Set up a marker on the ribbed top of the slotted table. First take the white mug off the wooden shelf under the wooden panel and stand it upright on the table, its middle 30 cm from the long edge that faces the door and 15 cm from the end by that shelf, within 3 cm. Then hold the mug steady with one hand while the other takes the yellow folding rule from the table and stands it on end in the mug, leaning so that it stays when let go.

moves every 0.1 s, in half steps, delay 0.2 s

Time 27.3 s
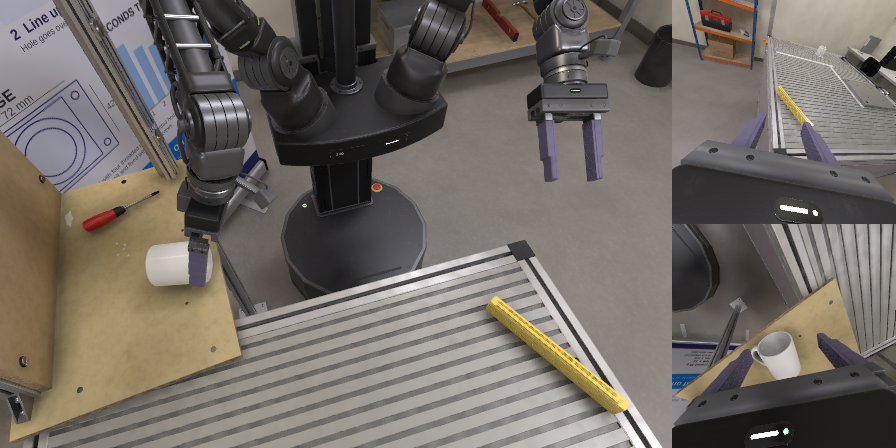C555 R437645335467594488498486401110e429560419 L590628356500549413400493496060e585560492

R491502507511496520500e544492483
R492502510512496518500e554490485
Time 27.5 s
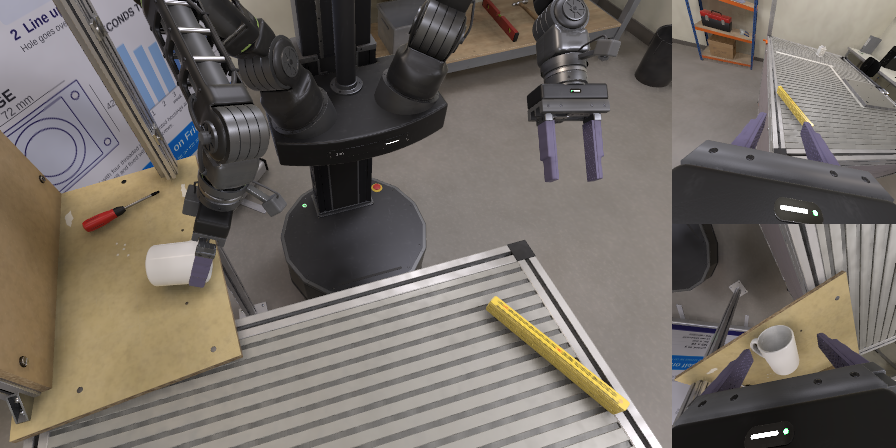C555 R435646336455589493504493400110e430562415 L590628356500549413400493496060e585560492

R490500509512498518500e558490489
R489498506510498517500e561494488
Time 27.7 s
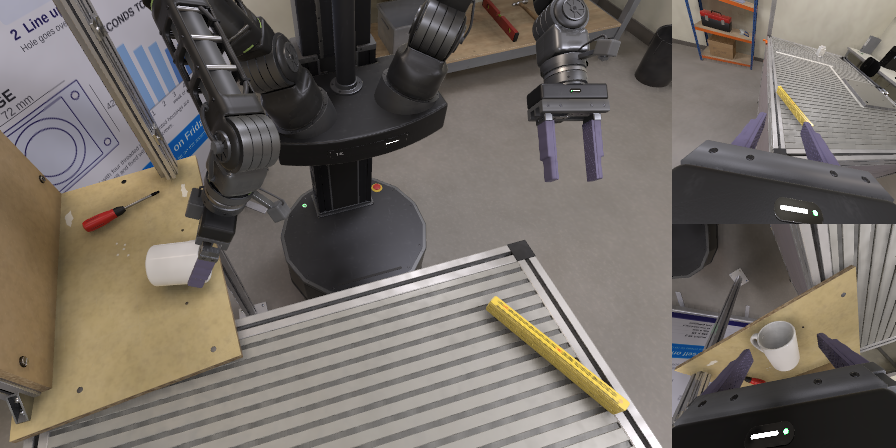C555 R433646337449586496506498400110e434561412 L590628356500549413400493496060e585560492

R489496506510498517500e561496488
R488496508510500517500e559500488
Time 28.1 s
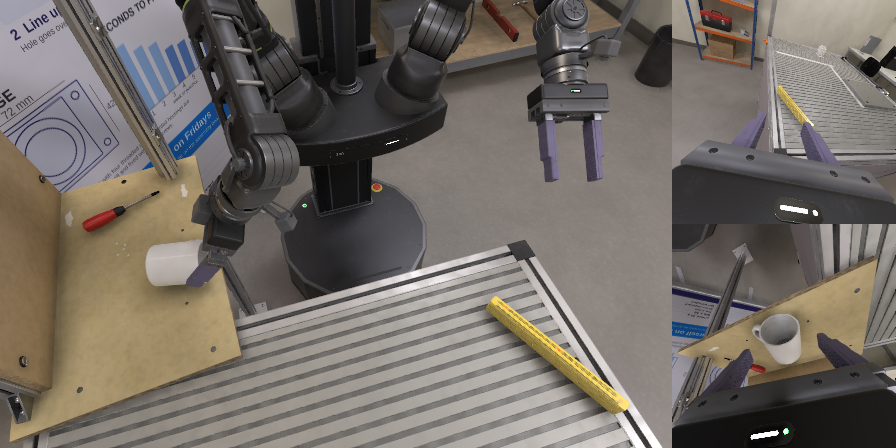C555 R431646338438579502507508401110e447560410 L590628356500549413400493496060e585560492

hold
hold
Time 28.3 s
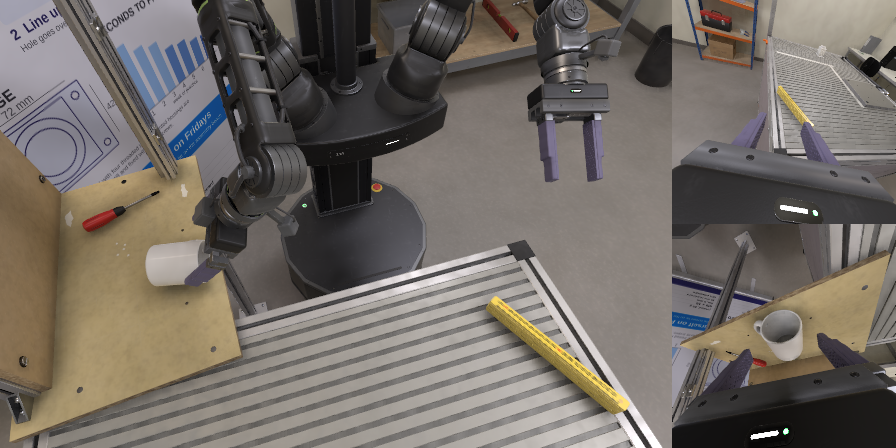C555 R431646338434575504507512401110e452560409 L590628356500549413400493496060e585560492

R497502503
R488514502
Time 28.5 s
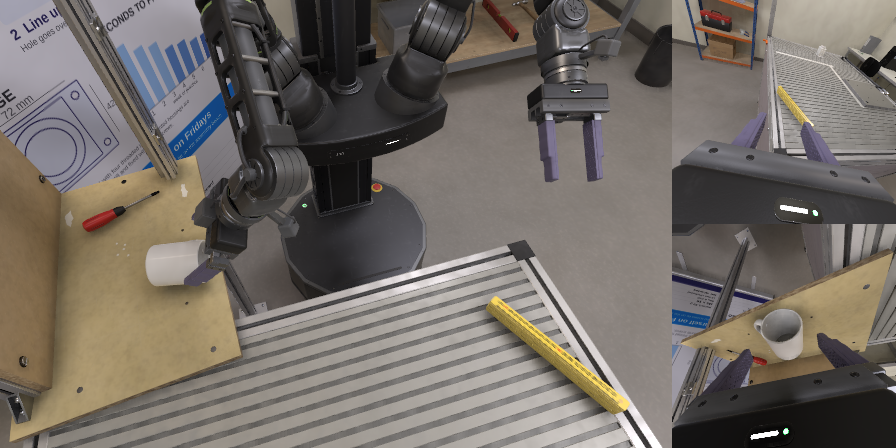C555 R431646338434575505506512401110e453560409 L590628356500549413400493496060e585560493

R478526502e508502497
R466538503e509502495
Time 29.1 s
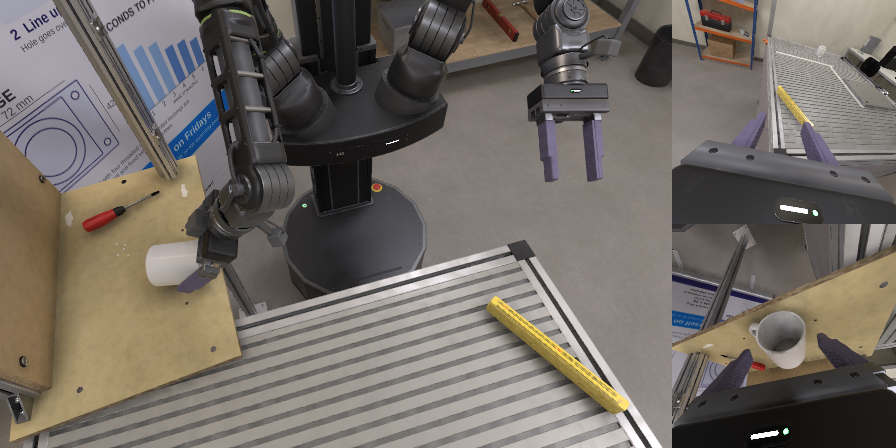C555 R424654339434575505506512401110e454561407 L590628356500549413400493496060e585560492

R481520503
R490510504
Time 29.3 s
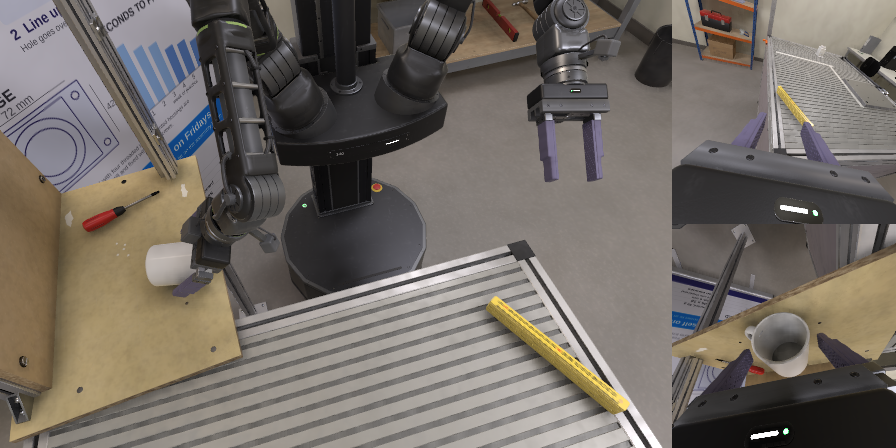C555 R420659339434575505506512401110e454562405 L590628356500549413400493496060e585560492

hold
hold
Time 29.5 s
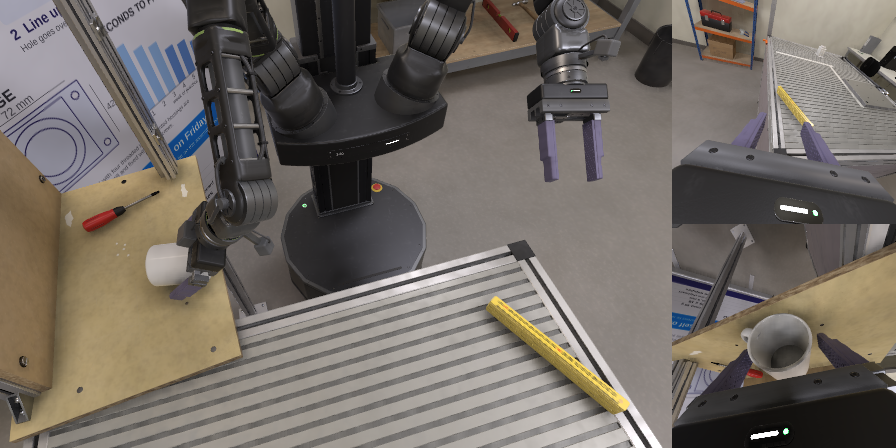C555 R418661339434575505507512401110e453562405 L590628356500549413400493496060e585560492

R500498500500500500460
R500500500500500500460
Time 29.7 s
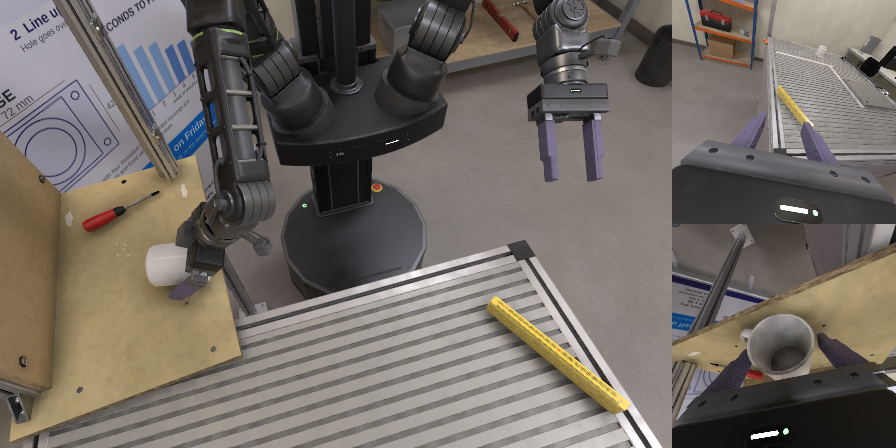C555 R417662339434575504507512401110e453562405 L590628356500549413400493496060e585560492

R499500502500500500460
hold
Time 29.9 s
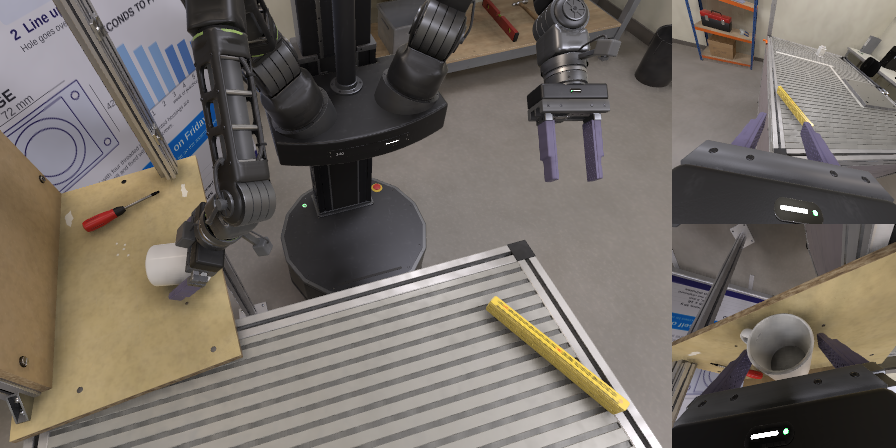C555 R417662339434575504507512401110e453562405 L590628356500549413400493496060e585560492

R499498502500500500460
R499498502500500500465
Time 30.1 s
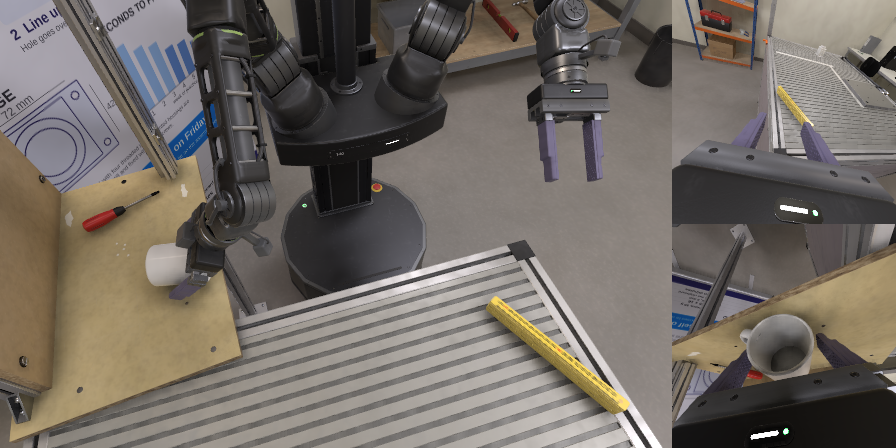C555 R417662339434575505507512401102e453562405 L590628356500549413400493496060e585560492

hold
hold
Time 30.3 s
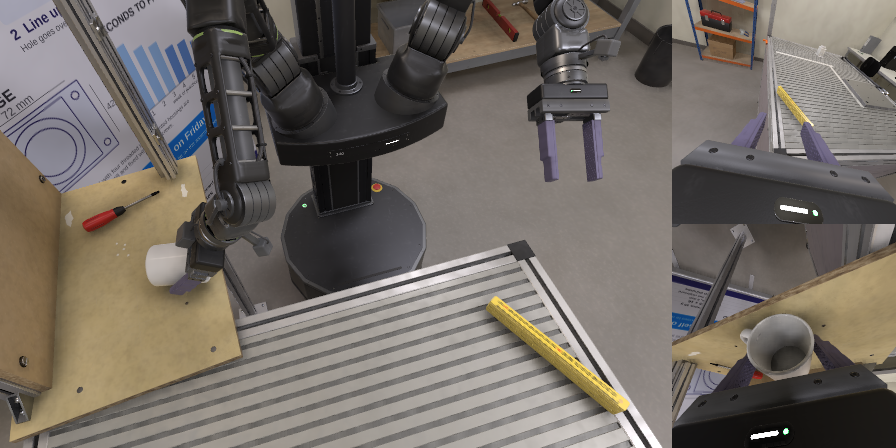C555 R417662339434575505507512401084e453562405 L590628356500549413400493496060e585560492

hold
hold
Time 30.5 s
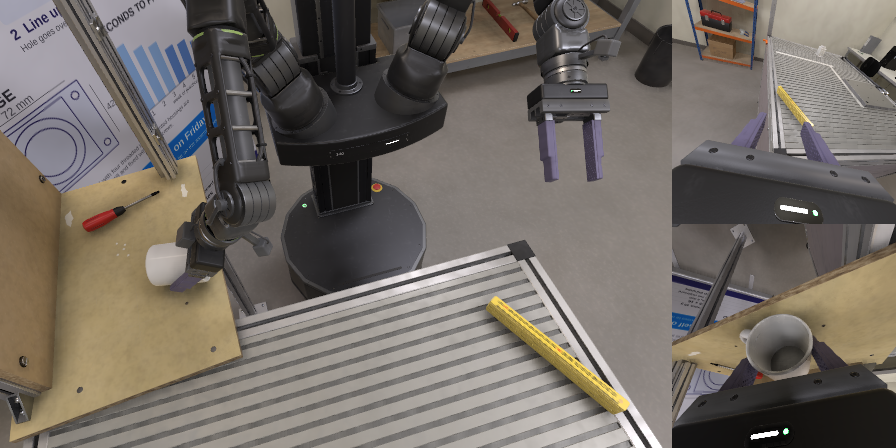C555 R417662339434575505507512401078e453562405 L590628356500549413400493496060e585560492

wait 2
R498482490498502499500 L498502499500498500500
R497466475496502498500 L495504496502494501500
R501462455492506492500 L492504492503492499500
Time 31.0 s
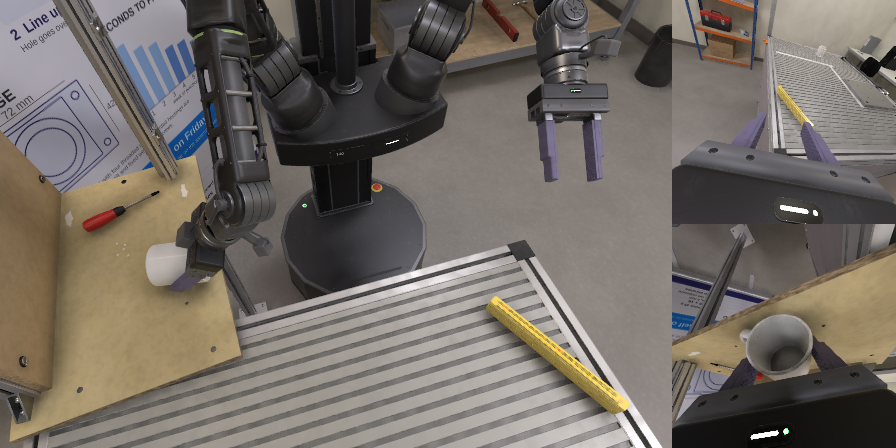C555 R417662339434575505507512401078e453562405 L590628356500549413400493496060e585560493

R505466441485510485500 L492506492503492499500
R509476441482512482500 L490506492502490501500
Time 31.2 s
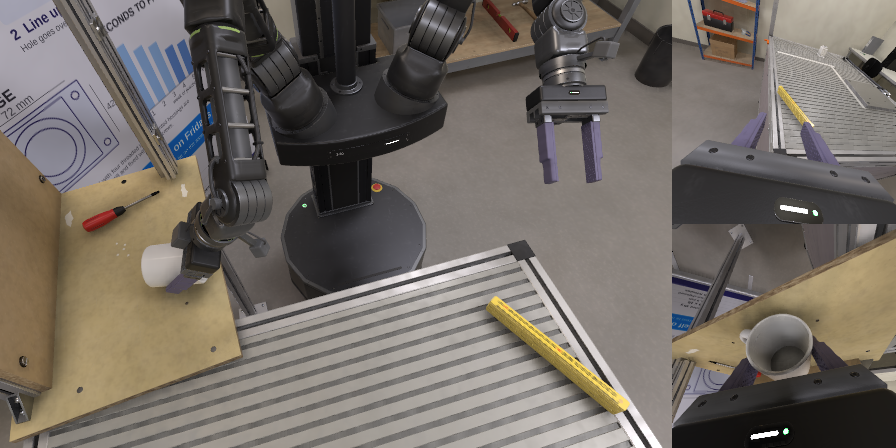C555 R417658336435576504506511401078e452562405 L590629355502549413400492494060e586560492

R512484449480512481500 L491508490504488502500
R516488450480512481500 L490508487504486500500
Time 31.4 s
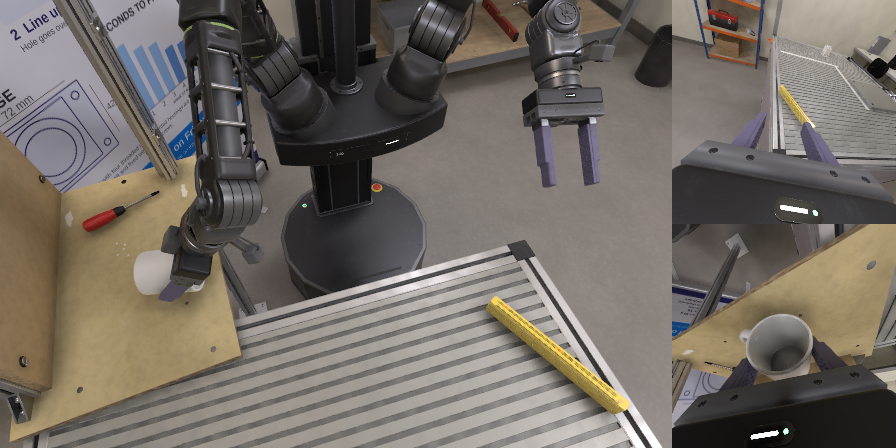C555 R418655330439580503503506400078e452563403 L589629354504550414401493491060e586560490

R521488450479512478500 L488510487504486500500
R526490452479512476500 L485510485504484500500
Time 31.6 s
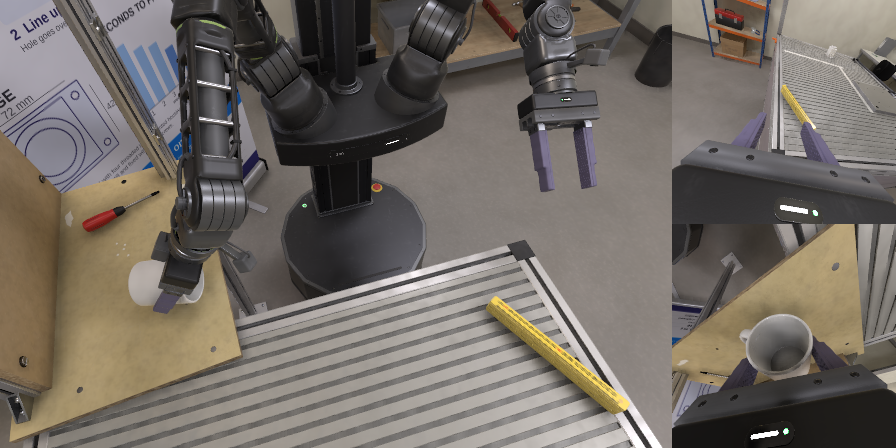C555 R419654324446584500498499400078e451564402 L588630353508551415401492486060e586559487

R534490454481510477500 L485510485504484500500
R542492455483510478500 L485512483504484500500
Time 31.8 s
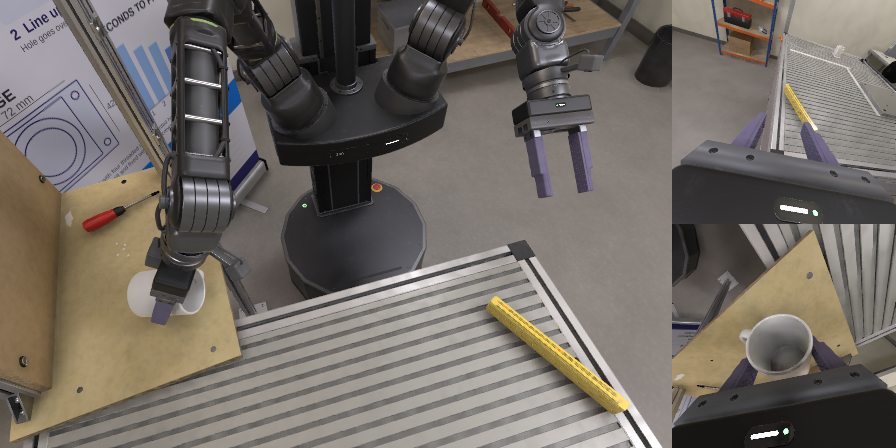C555 R421653318453588496493491401078e451565401 L587632351513553416402493481060e585558484

R548492457484510476500 L487512484504484500500
R555492462483508473500 L487512484504484500500
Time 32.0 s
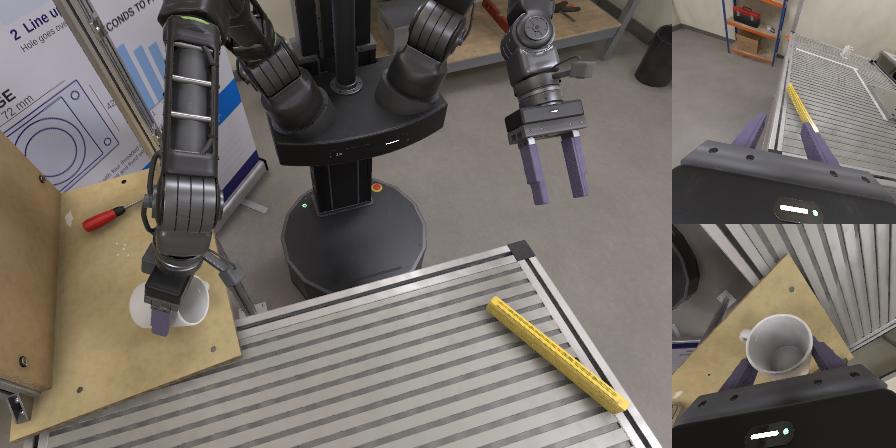C555 R425652313461591491487485402078e450566400 L585633349518555418404493475060e582556479

R557494467483508473500 L486512486504484500500
R564494470485508472500 L486510486504484500500
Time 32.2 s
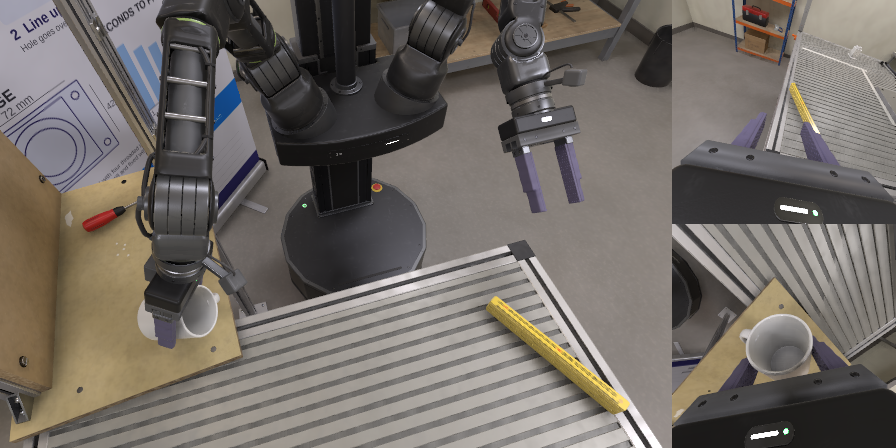C555 R430651308469594487482481404078e450567399 L583635347523556420405494468060e579555474

R569494474487508473500 L485512485504482500500
R574496479490508472500 L485512483504482500500
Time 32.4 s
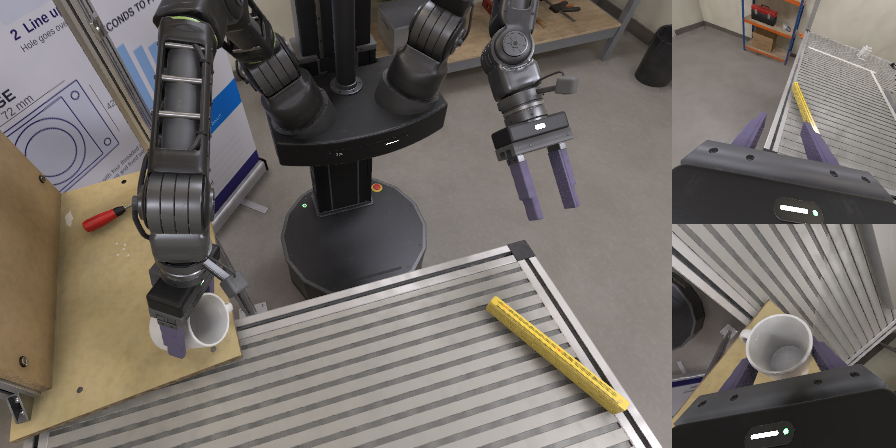C555 R437651304478596482477477406078e449567399 L582636345528557423407495463060e576554469

R577496482491508470500 L487510484504484500500
R577496486491508470500 L486510486504484500500
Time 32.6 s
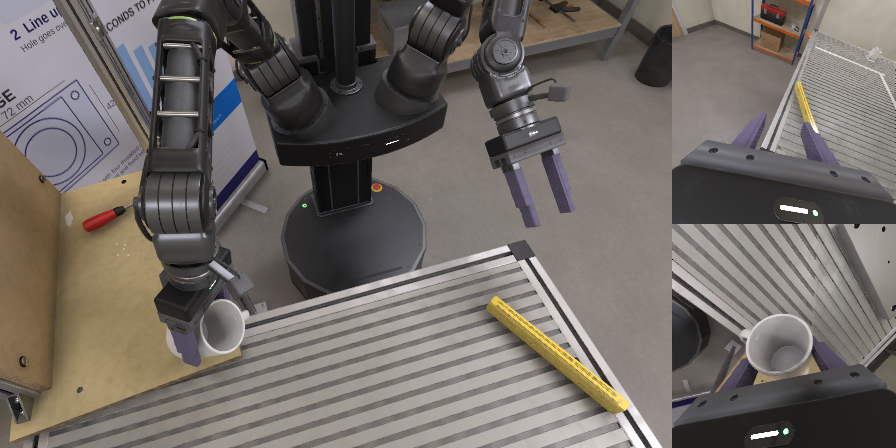C555 R444651300487597478471475408078e449567398 L580638343533559426410495456060e572553464

R579494492491508470500 L486512486504484500500
R580494494491506470500 L486512486504484500500
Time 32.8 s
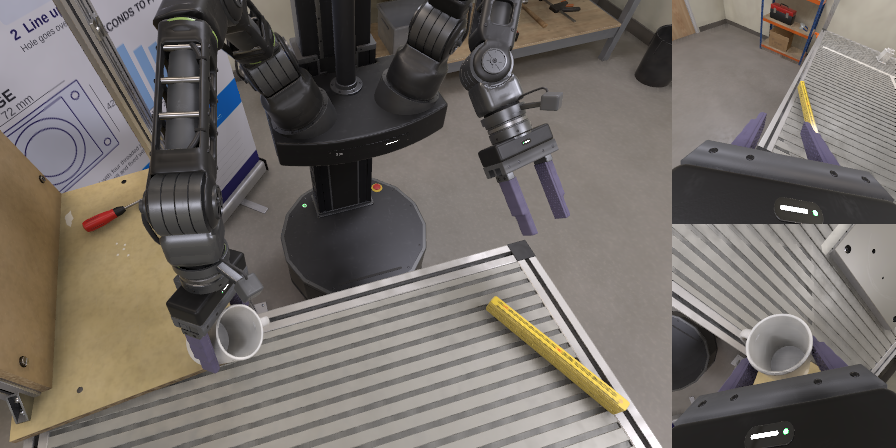C555 R452651298497597475465476409078e449567398 L579639341537560429413496451060e568553459

R581496497493506471500 L485512485504484500500
R581498499493508469500 L482514482504484500500
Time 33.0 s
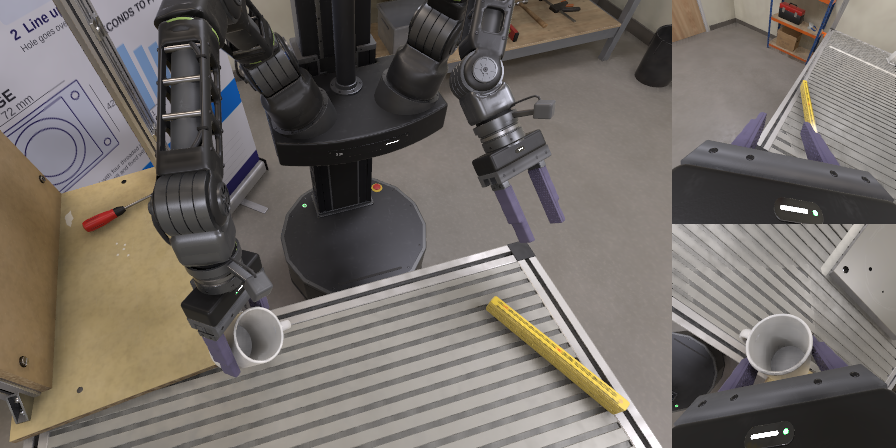C555 R461651297508595471460477412078e448567399 L577640339542561433416497445060e564553454

R582498501493508469500 L479516476504486500500
R581498503495508470500 L474518474504490502500
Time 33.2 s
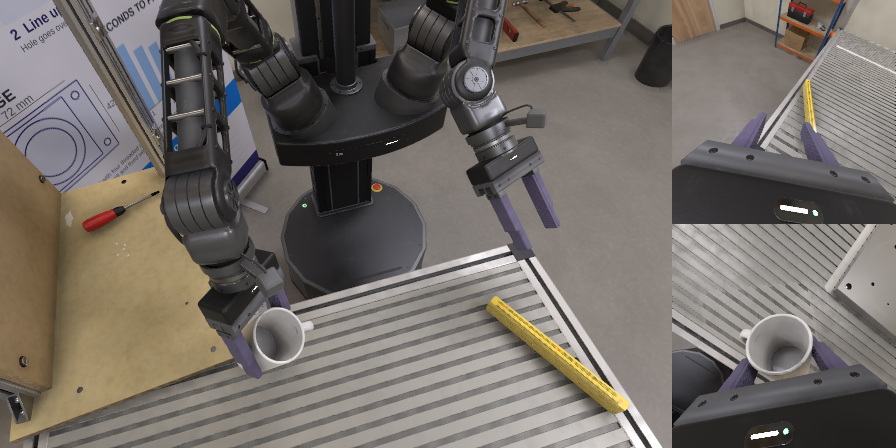C555 R470651296517593468455479413078e448566399 L575642337546563437420498440060e560554450

R583496504495508470500 L474518474502494501500
R582496506493510471500 L477518473
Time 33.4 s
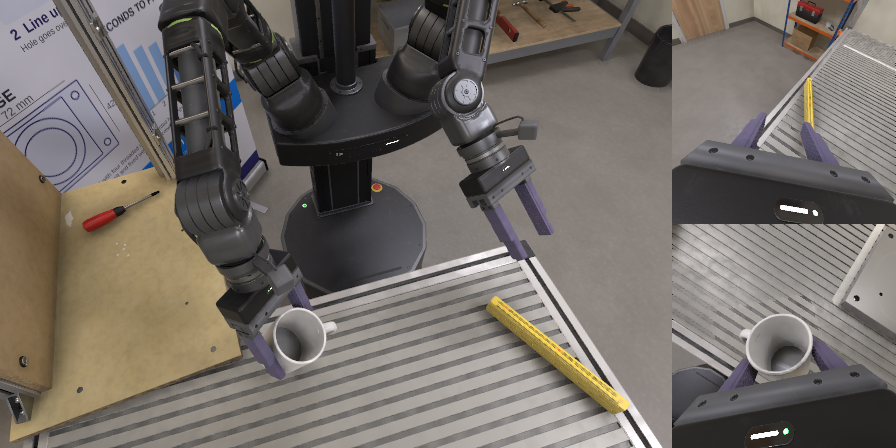C555 R479651295527590465450482415078e447566400 L573644334550564441424500436060e556556444

R579498507493510471500 L477516473
R579500509493510471500 L478514476
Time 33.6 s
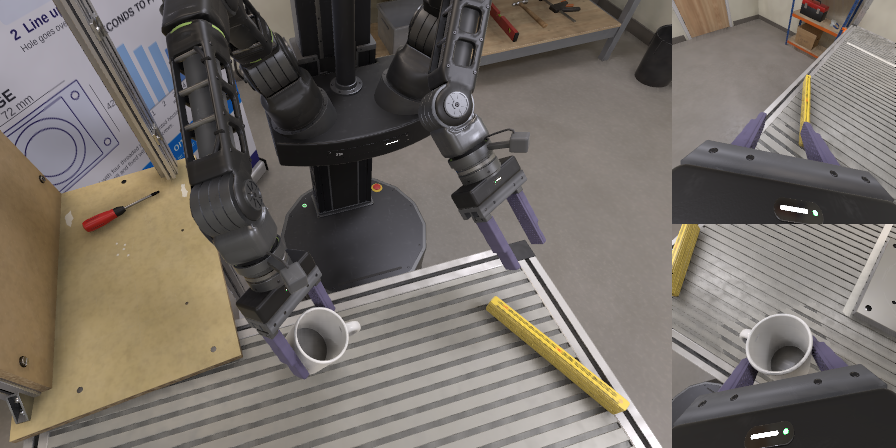C555 R488651295536585463445487417078e447566400 L570646331551565443425500434060e552557440

R579502509493510471500 L479512478e475514477
R580504509493510475500 L482510482
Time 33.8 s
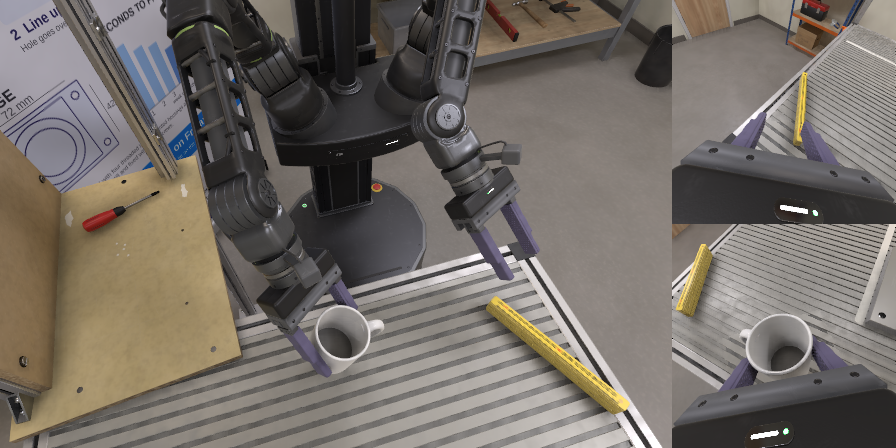C555 R497651296544580459441491420078e446566400 L567648327551565443425500433060e550559436

R582510512494510478500 L483510484
R575516513495506485500 L488510487
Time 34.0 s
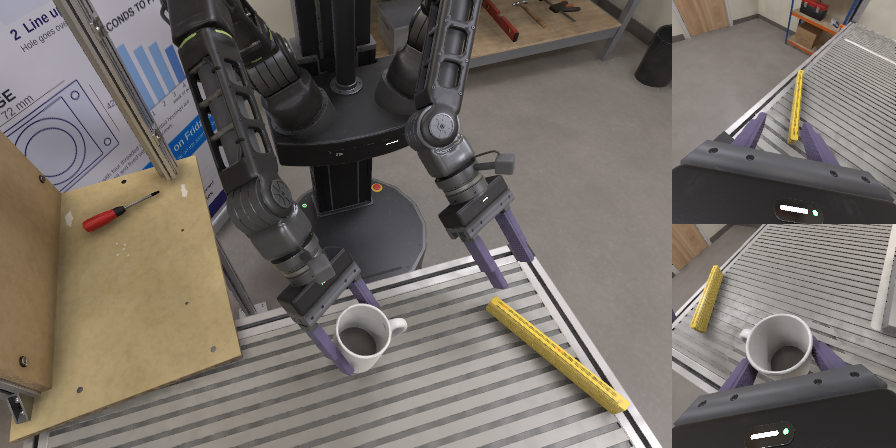C555 R506652296550573454437495423078e446566400 L565650325551564443425500433060e547561434

R560520512496502494500 L488508487
R541522510 L489506489
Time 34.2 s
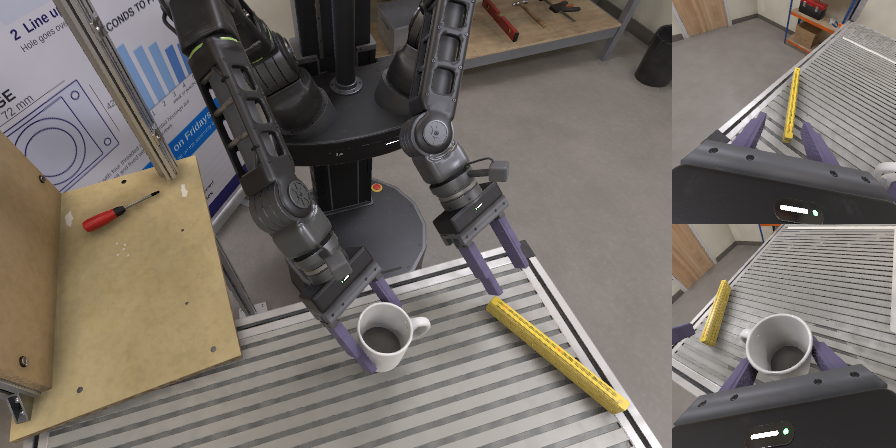C555 R515653297554568451433499426078e446567399 L563651323551564443425500433060e545562432

R527520509 L490504492
R511510505 L494502498
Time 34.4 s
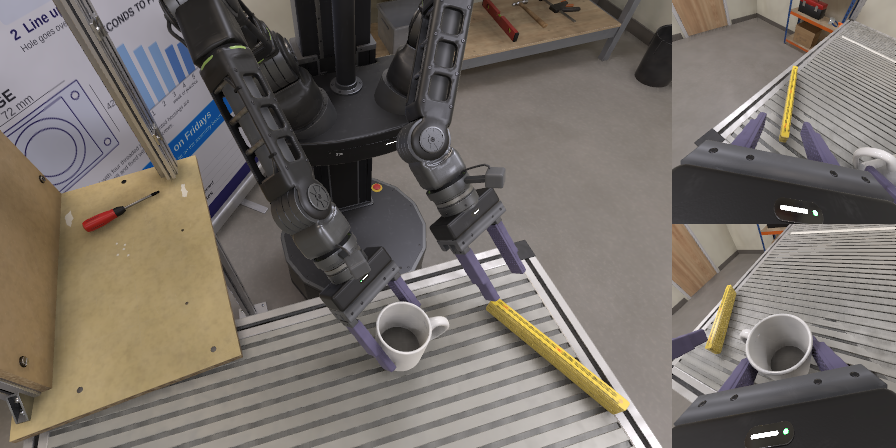C555 R521656298555566449432500426078e447569397 L562652321551564443425500433060e544563430

R503500503
hold
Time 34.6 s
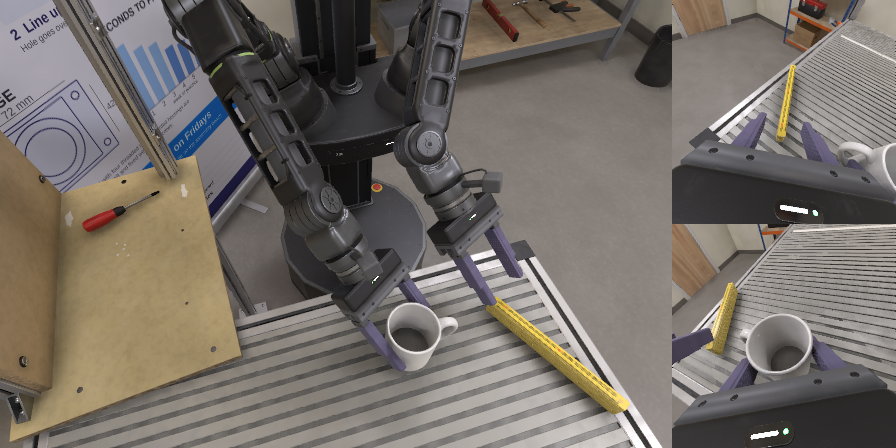C555 R524658298555566449432500426078e448570395 L561653320551564443425500433060e543564429

hold
hold
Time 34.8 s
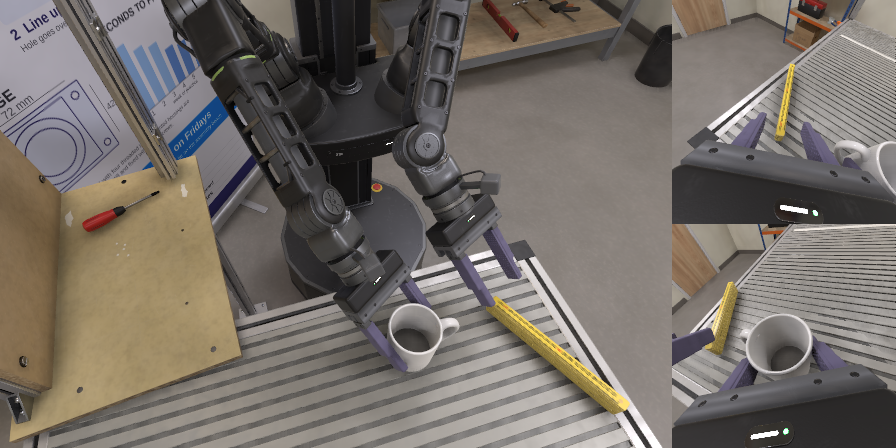C555 R525659299555566449433500426078e448570395 L560653320551564443425500434060e543564429

hold
hold
R501496503 L501496503
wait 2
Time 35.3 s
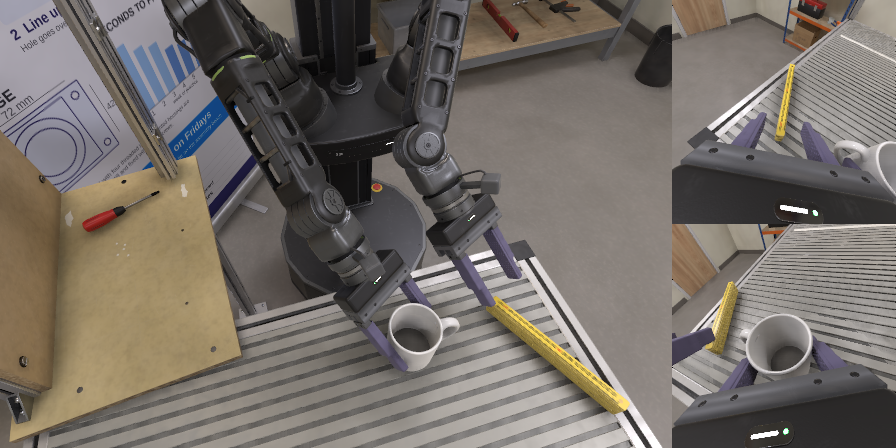C555 R525659299555566449433500426078e448570395 L560653320551564443425500434060e543564429

R501496503
hold
R501498503
R501504503
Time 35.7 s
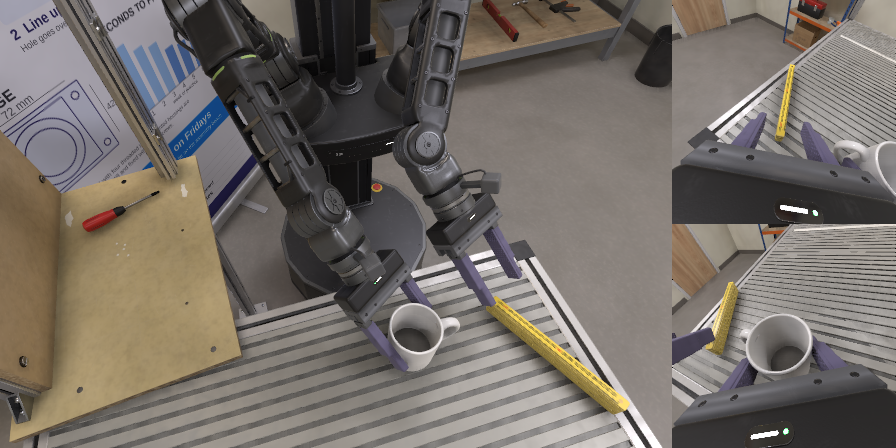C555 R525659299555566449433500426078e449570395 L560653320551564443425500434060e543564429

R501508503
R499508502
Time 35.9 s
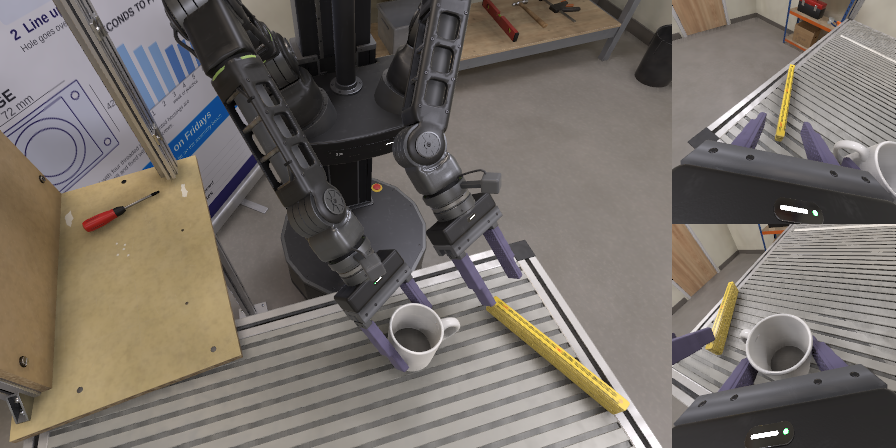C555 R525659299555566449433500426078e449570395 L560653320551564443425500434060e543564429

R499508502
R500508504 L500498504
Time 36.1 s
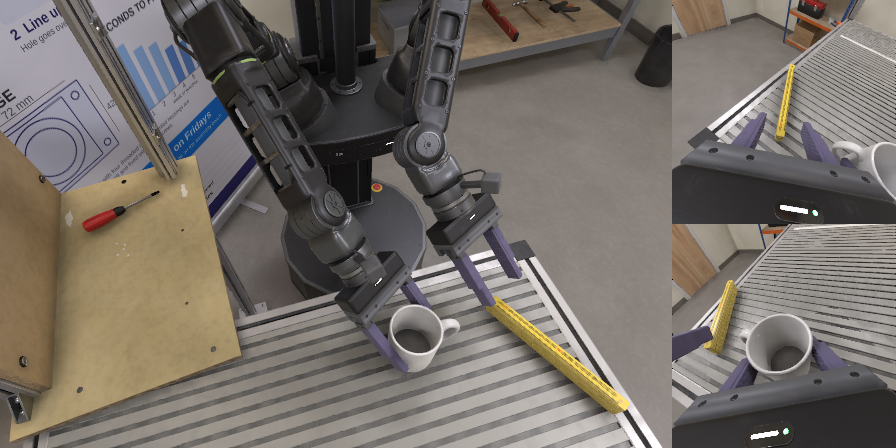C555 R525660299555566449433500426078e448571394 L560653320551564443425500434060e543564429

R501496503 L501498503
hold
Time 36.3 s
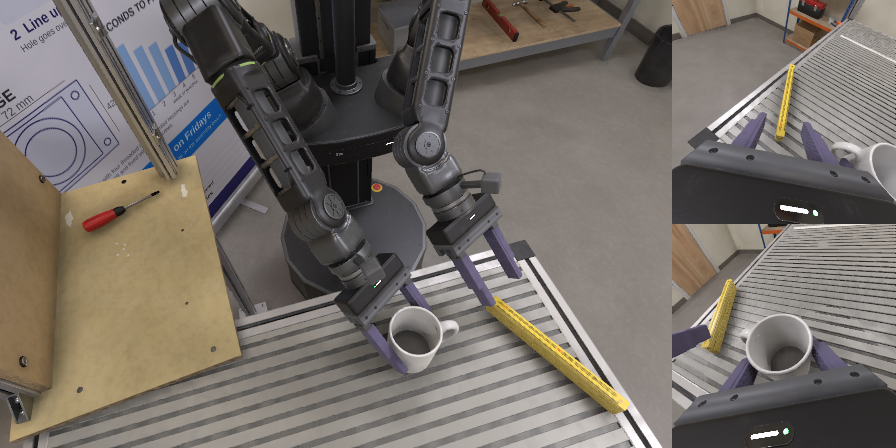C555 R525661298556566449433500426078e448571394 L560653320551564443425500434060e543564429

R501496503
hold
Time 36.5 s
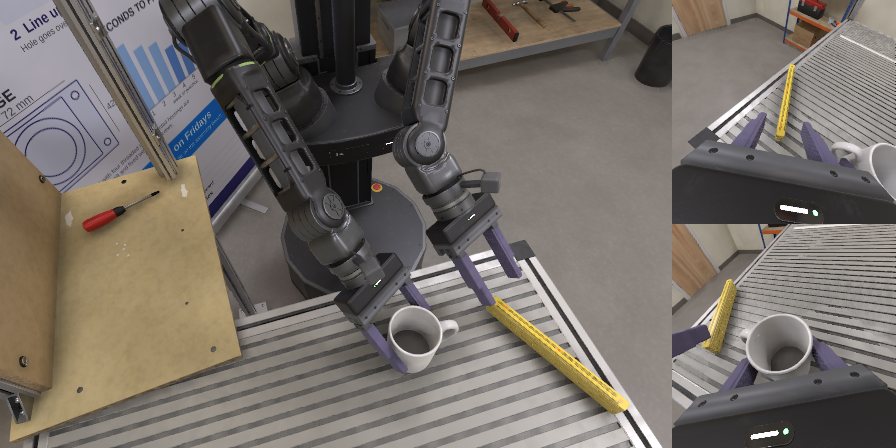C555 R525661299556566449433500426078e448571394 L560653320551564443425500434060e543564429

hold
hold
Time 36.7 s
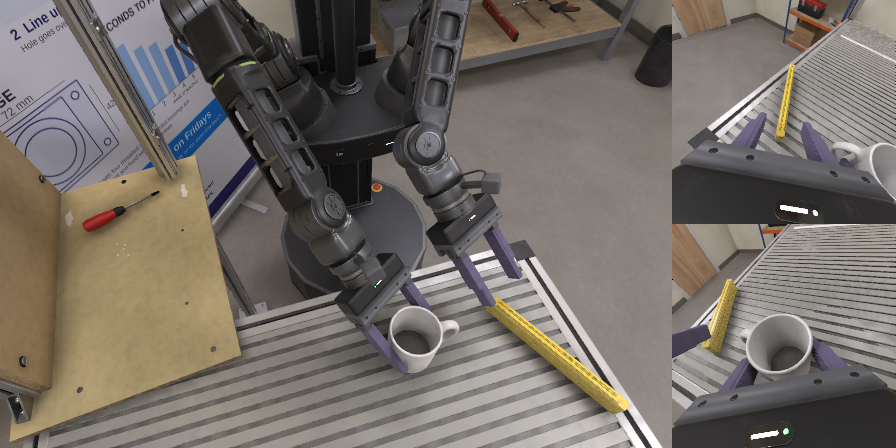C555 R525661299555566449433500426078e448571394 L560653319551564443425500434060e543564429

R501496503500500500516 L502500501
R501498503 L506506496
L512512487
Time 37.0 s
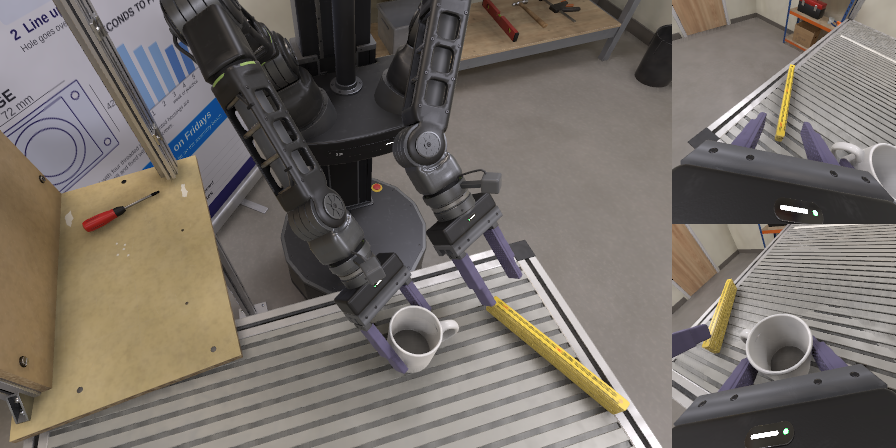C555 R525661299555566449433500426078e448571394 L560653320551564443425500434060e543564429

L518518482
L522524479
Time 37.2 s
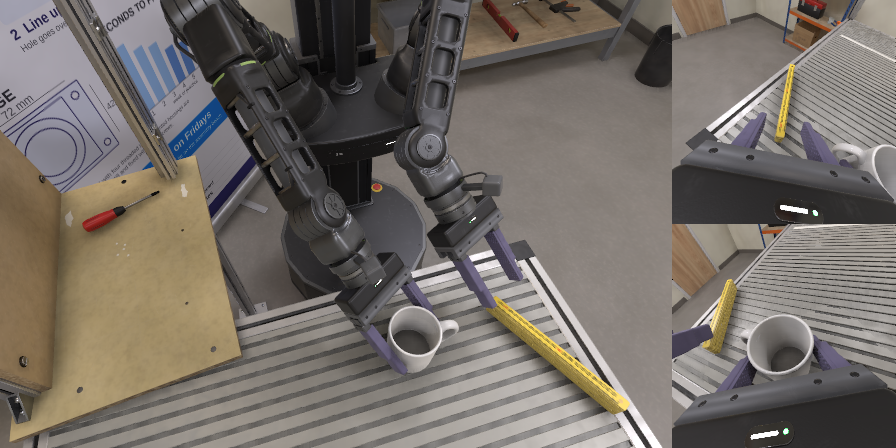C555 R525661299556566449433500426083e448571394 L561653319551564443425500434060e543565428

L526528474
L529532473500500500482
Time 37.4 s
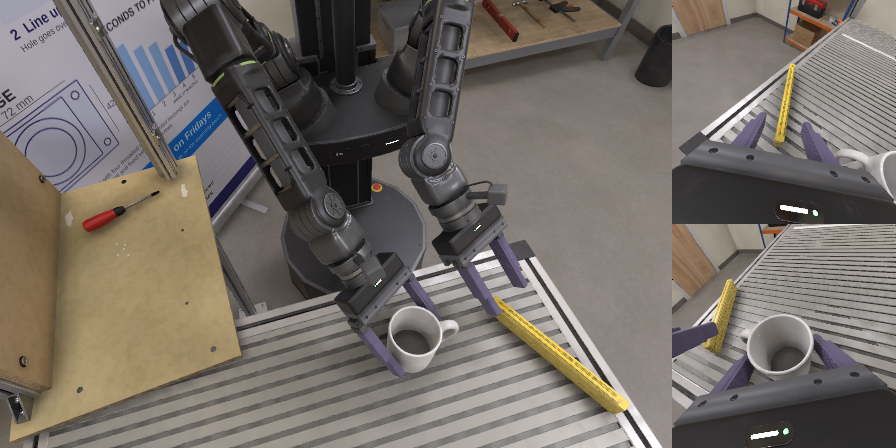C555 R525661299555566449433500426094e448571394 L563656316551564443425500433060e543567426

L526528474
L523524477
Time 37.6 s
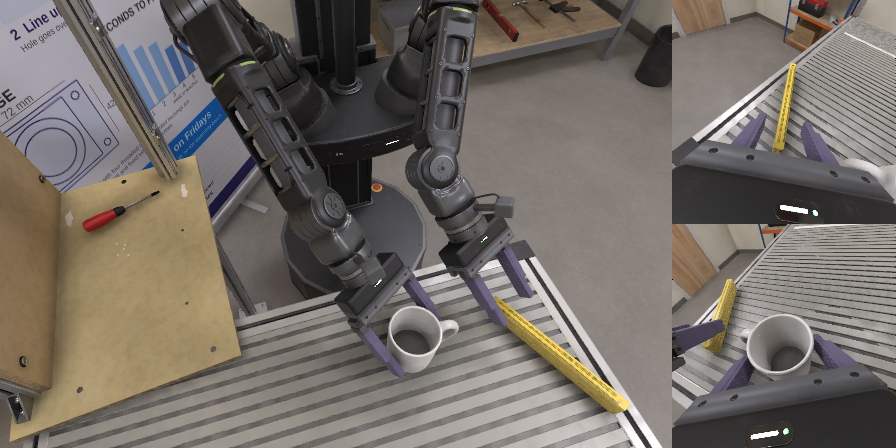C555 R525661299555566449433500426094e448571394 L566660313551564443425500433060e544569423

L519522480
L515518485
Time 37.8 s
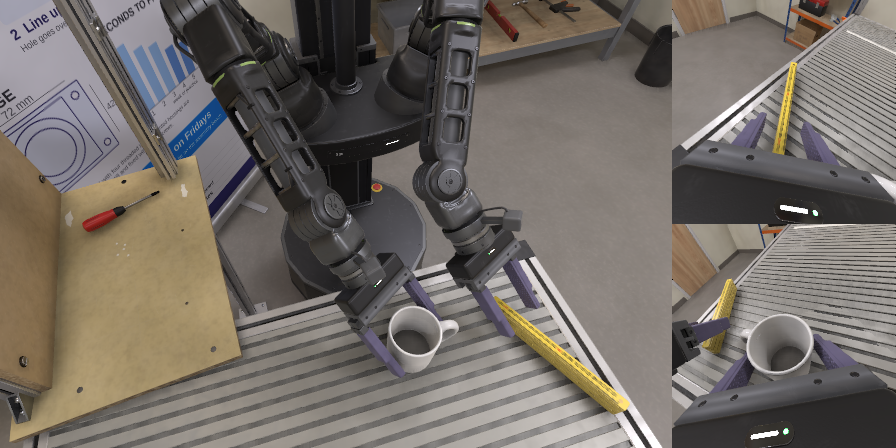C555 R525661299555566449433500426094e448571394 L569663310551565443426500433060e544572419

L513512488
L512510492
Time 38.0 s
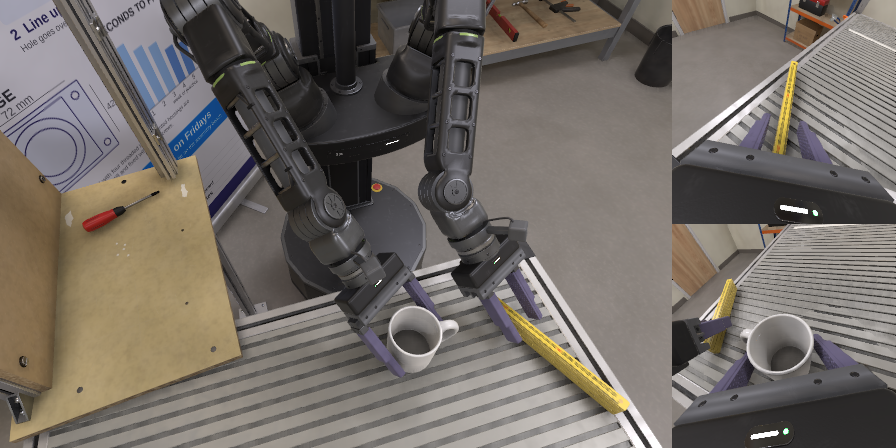C555 R525661299555566449433500426094e448571394 L571666307551565443425500433043e544574417

L506504496
hold
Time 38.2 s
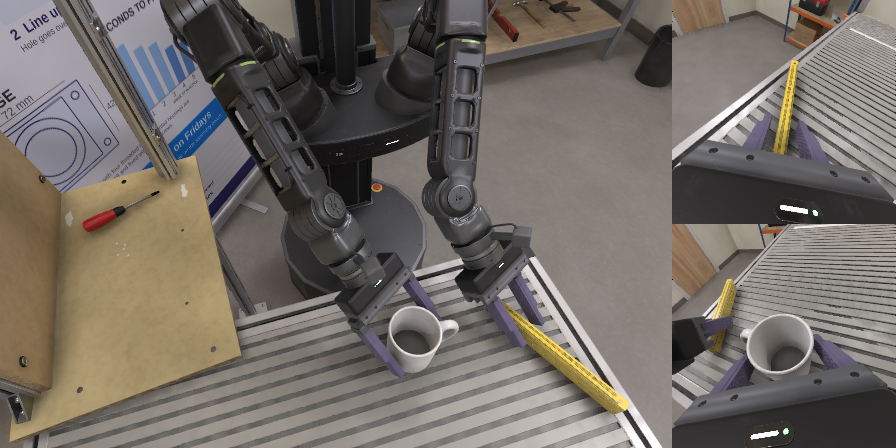C555 R525661299555566449433500426094e448571394 L572667306551565443425500433042e545576416

hold
R499498502498500499469 L501498503500500500460
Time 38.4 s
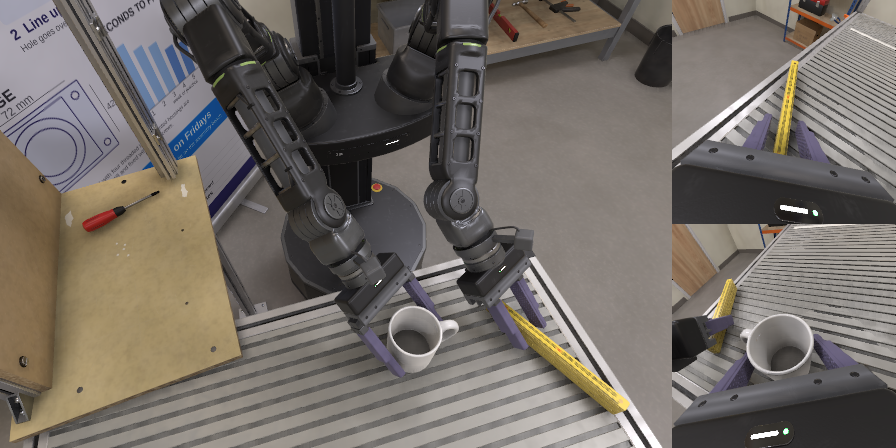C555 R525661299555566449433500426094e448571394 L573668305551565443425500433042e545577415

L501498503500500500460
R499498502500500500500 L499498502500500500460
hold
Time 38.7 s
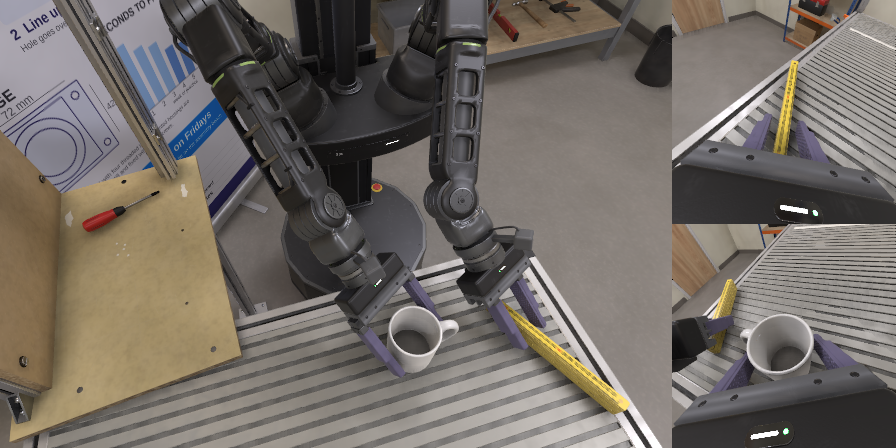C555 R525661299556566449433500426094e447571394 L573668305551565443425500433042e545577415

R501498503 L501500503498500499461
hold
